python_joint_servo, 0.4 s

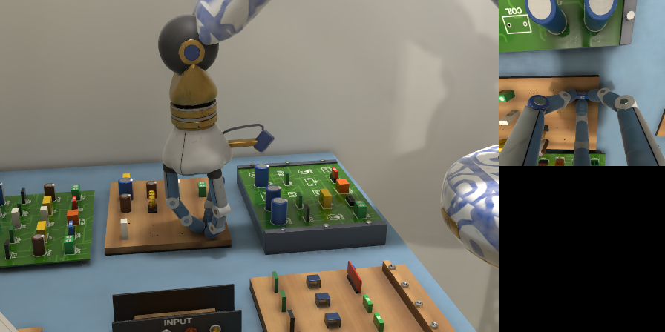R joints -1 45 2 88 -4 50 -56, 571 7 27, -5 -4 -100, 49 87 -6, 12, tips 0 -18 147, 16 10 146, -5 3 146. Torso joints 479. Base. Camera 604 848 455, -11 -92 -38, -99 11 1
arm.servo_j([-0.013, 0.785, 0.028, 1.538, -0.075, 0.875, -0.972])
arm.gripper.move(0.012)
arm.move_thumb(0.000, -0.018, 0.147)
arm.move_index(0.016, 0.010, 0.146)
arm.move_middle(-0.005, 0.003, 0.146)
torso.move(0.479)
base.move(0.000, 0.000, 0.000)

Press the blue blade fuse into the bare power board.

arm.servo_j([-0.014, 0.786, 0.027, 1.538, -0.076, 0.874, -0.971])
arm.gripper.move(0.017)
arm.move_thumb(0.000, -0.021, 0.146)
arm.move_index(0.019, 0.011, 0.146)
arm.move_middle(-0.007, 0.005, 0.145)
